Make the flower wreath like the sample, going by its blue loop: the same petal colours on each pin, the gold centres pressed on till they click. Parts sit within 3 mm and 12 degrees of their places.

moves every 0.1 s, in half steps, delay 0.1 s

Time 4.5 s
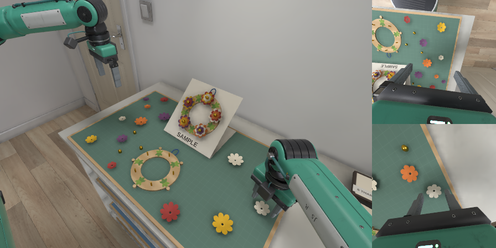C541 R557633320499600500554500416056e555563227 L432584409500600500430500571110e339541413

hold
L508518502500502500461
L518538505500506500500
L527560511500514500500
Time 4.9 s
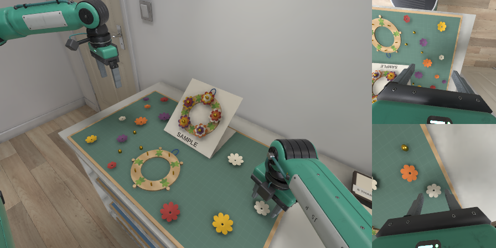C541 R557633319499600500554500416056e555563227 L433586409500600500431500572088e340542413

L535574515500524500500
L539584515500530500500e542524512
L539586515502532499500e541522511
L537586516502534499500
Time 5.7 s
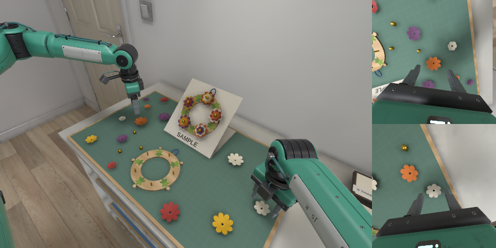C541 R557633319499600500554500416056e555563227 L448621415499600499467500594071e355553417

L509558503502518499500
L503540501
L501526497500504500500
R499498498 L499510498
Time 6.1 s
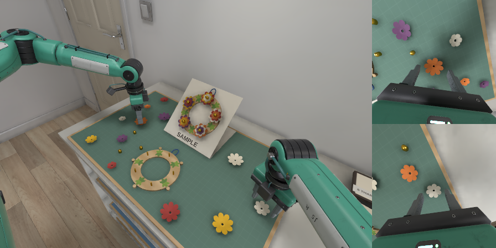C541 R557633319499600500554500416056e555562227 L450633416499600500477500597071e359557418

L499502498
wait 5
L499496498
hold
hold
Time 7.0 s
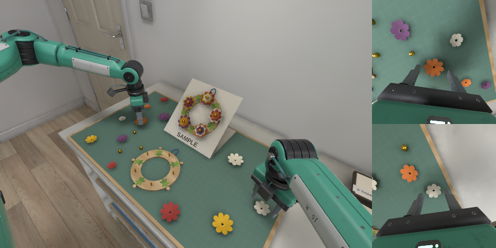C541 R557633319499600500554500416056e555562227 L451634416499600500477500597071e360558418

hold
L498510497499500498496
L498522497
L499524498
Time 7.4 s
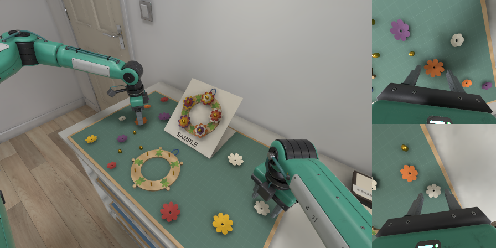C541 R557633319499600500554500416056e555562227 L450636416500600499477501597067e359559418

L500516500
hold
hold
L499498498
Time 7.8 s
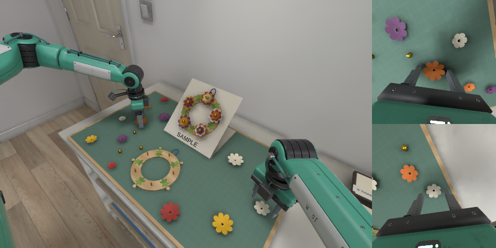C541 R557633319499600500554500416056e555562227 L451639416500600499477501597067e360560418

hold
hold
L499498498500500500490
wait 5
L499476496502502499500
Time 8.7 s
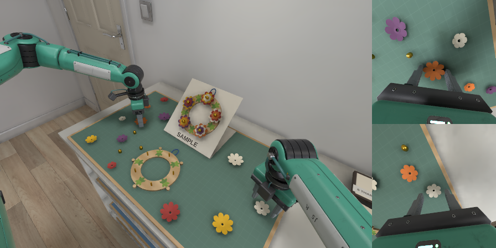C541 R557633319499600500554500416056e555562227 L451639416500600499477501597057e360560418

L500454490502506499500
L508444466500514500500
L518448437500522500500e524476503
L525466413500528500500e538482503
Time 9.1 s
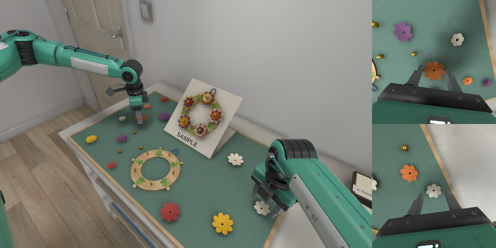C541 R557633319499600500554500416056e555562227 L451631413500600500482501598057e359558418

L530486402500532500500e549494501
L529498398498534501500e559502501
L529500398498534501500e562502499
L529498398500534500500
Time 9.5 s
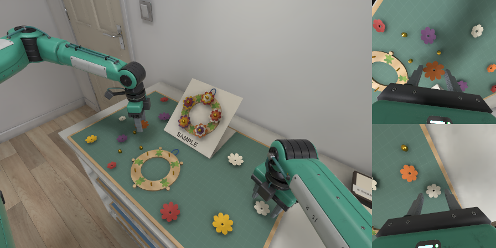C541 R557633319499600500554500416056e555562227 L457627394500600500505500600057e368555418

L529498398500536500500
L528498399500536500500
L528500399499536498500
L529498398499534498500e582500482
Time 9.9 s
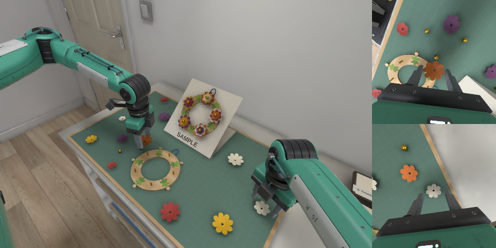C541 R557633319499600500554500416056e555562227 L464627370499600500534500594057e387557416

L528498396500534500500e589496478
Re500496507 L529498400500532500500
L525500405500528500500
L521502420499522498500
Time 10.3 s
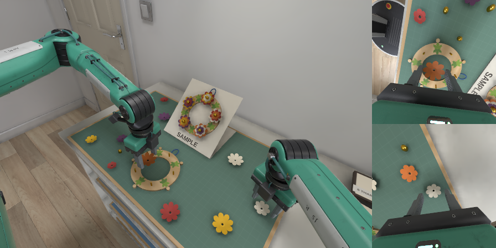C541 R558633319499600500554500416056e555562227 L471627348500600500556500583057e406556410

L515506437497516499500
L510510462498510501500
L504514481500506500500
L500510493
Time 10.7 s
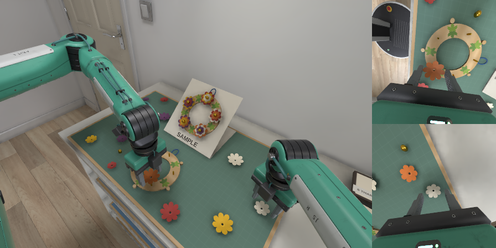C541 R558633319499600500554500416056e555562227 L474629337499600500564501577057e414558406

hold
L497500499
hold
hold
hold
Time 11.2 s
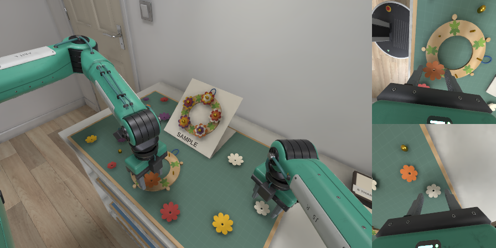C541 R557633319499600500554500416056e555562227 L474630336499600500565501576057e415559406

hold
hold
L497498502
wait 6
L493500500
L491502501
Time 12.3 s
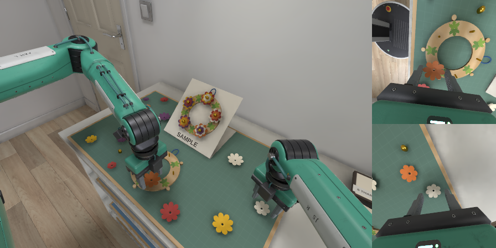C541 R558633319499600500554500416056e555562227 L474630336499600500565501576057e414559406

L493504500
L496506501
L497516499
L497524499
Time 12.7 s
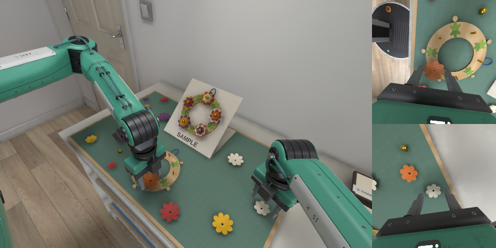C541 R557633319499600500554500416056e555562227 L473632336499600500565501576057e414559406

L497526499
L497520499
L497512499
hold
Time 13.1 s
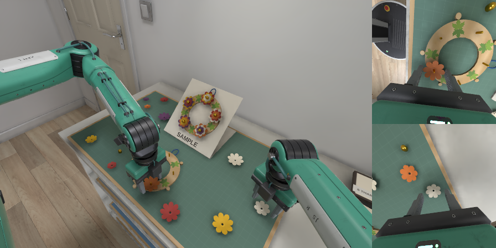C541 R557633319499600500554500416056e555562227 L473637336499600499565501576057e414562406

hold
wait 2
L498498501500498500513
hold
L497498499
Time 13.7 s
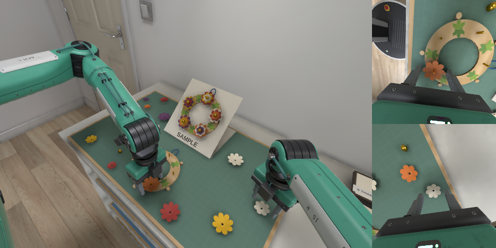C541 R557633319499600500554500416056e555562227 L473637336499600499564501577070e414563406

hold
L496488505
L496468515
L494460538
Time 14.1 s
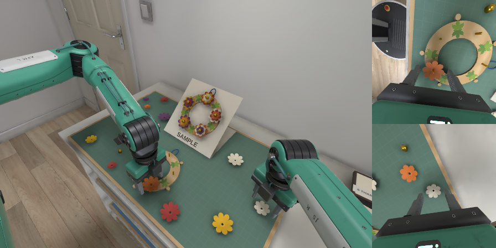C541 R558633319499600500554500416056e555562227 L473635337499600500564501577070e414562406

L491466572
L487478598
Re499502503 L482490609e424484530
L484498611
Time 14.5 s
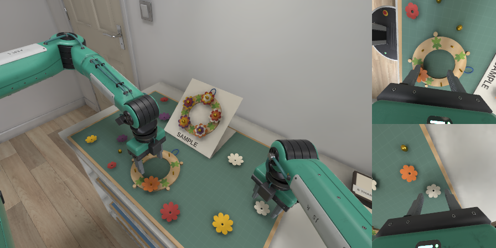C541 R557633319499600500554500416056e555562227 L471629353499600499564501577070e403558411

L485500609502498499500
L487498608
L485498609500498500500
L485498609
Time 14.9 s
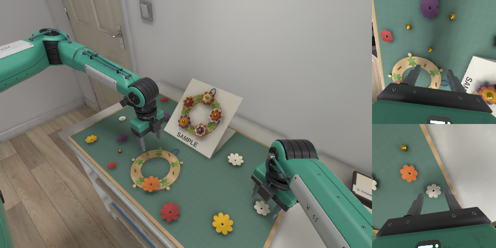C541 R557633319499600500554500416056e555562227 L469629377500600499563501577070e387556416

L487500608e461494507
L491498608
L497498609503498501500
L509498605
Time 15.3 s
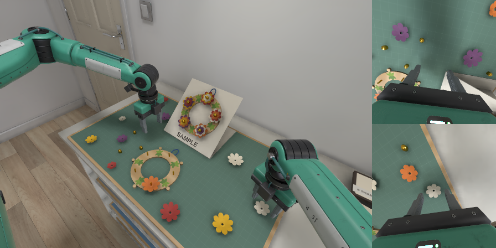C541 R557633319499600500554500416056e555562227 L467629400500600499563501578070e378556417

L523498601
L532502585
L535508566500498500500e544508494
L529514543e542506493
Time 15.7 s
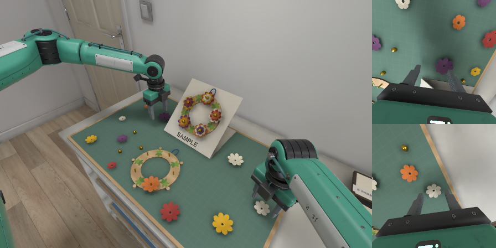C541 R557633319499600500554500416056e555562227 L472630420499600499562501578070e379557417

L517518522
L505518507
L500508500502500499500
hold
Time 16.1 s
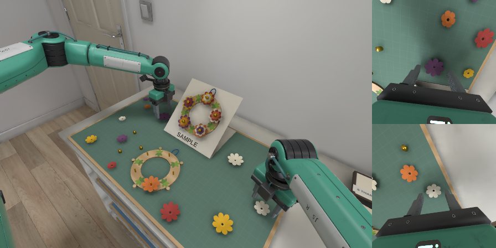C541 R557633319499600500554500416056e555562227 L476634425499600499562501579070e385559416

L499498498
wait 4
L499498496
hold
hold
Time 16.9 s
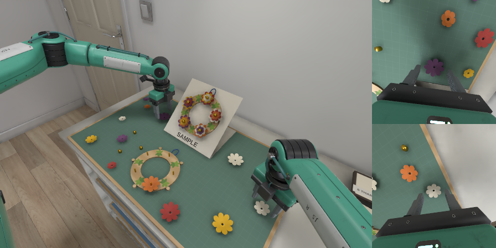C541 R557633319499600500554500416056e555562227 L476634425499600499562501579070e385559416

hold
L499510498500500500496
L500522500
L500524500502500499500
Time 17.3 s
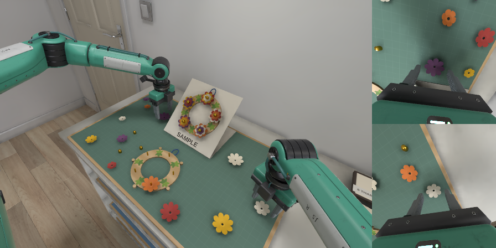C541 R557633319499600500554500416056e555562227 L476635425499600499562501579066e385559416

L499518498
hold
L499502498
hold
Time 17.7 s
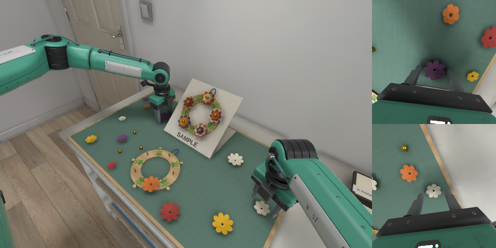C541 R557633319499600500554500416056e555562227 L476639425500600500562500579066e385561416

hold
hold
L497498499500500500490
hold
hold
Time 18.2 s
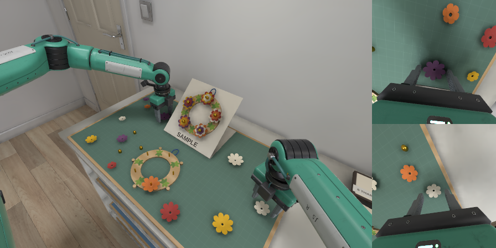C541 R557633319499600500554500416056e555562227 L476639425500600500562500579059e386561416

hold
hold
hold
L498474497
L495450489
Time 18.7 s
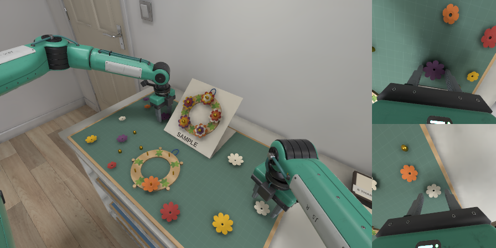C541 R557633319499600500554500416056e555562227 L476639425500600500562500579057e386561416

L487442460
L478450428500502500500e479472505
L472470405e479480505
L472488395e488492501
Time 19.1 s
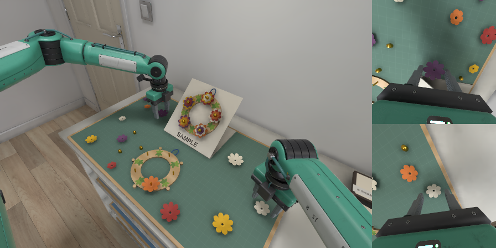C541 R557633319499600500554500416056e555562227 L474629417500600500562500578057e382556417

L473498390e496500501
L473498390498502501500e500500500
L475500389e507502500
L475500389e518500498
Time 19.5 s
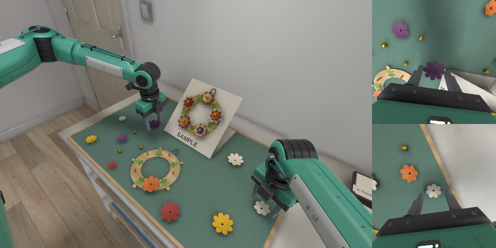C541 R557633319499600500554500416056e555562227 L467627392500600500563500578057e380555417

L476500388500502500500e527502496
L476498388e531500496
L476498390
L478498397
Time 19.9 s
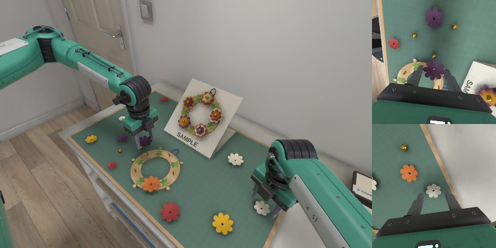C541 R557633319499600500554500416056e555562227 L463628371500600501564500577057e384555416

L481502411498502501500
L483506429
L487512453
L492516474
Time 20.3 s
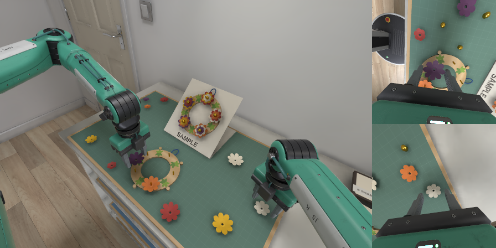C541 R557633319499600500554500416056e555562227 L459628352499600500564500577057e392556415

L496510491
hold
hold
hold
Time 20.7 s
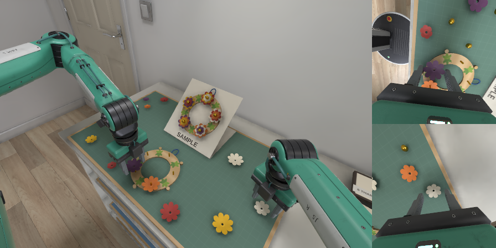C541 R557633319499600500554500416056e555562227 L458630349499600500564501577057e394558414

hold
hold
hold
L497500499
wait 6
L498502501
L498508501
L498518501499500498500
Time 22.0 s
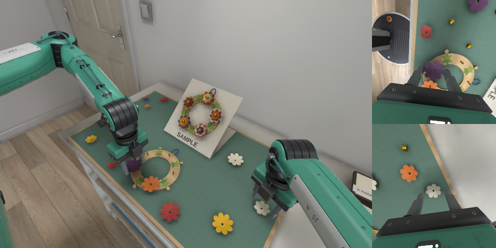C541 R557633319499600500554500416056e555562227 L458631349499600500564501577057e394558414

L497526499
L497526499
L499520498e506504498
L499510498e504498499
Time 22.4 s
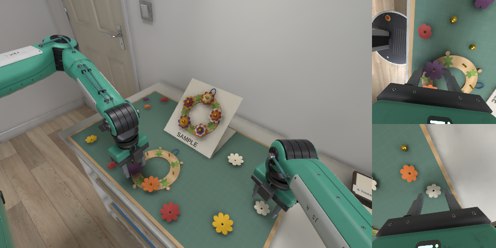C541 R557633319499600500554500416056e555562227 L458636349500600499564501577057e394561414

Le502502499
L497498499
hold
hold
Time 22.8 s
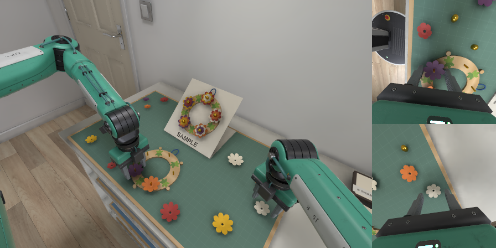C541 R557633319499600500554500416056e555562227 L458637349500600499564501577057e394561414

hold
L500498500500500500507
hold
hold
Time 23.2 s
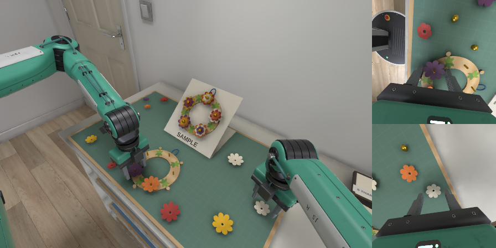C541 R557633319499600500554500416056e555562227 L458637349500600499564501577064e394561414

L497500499
L497496499
L498478508
L501460523
L505460553
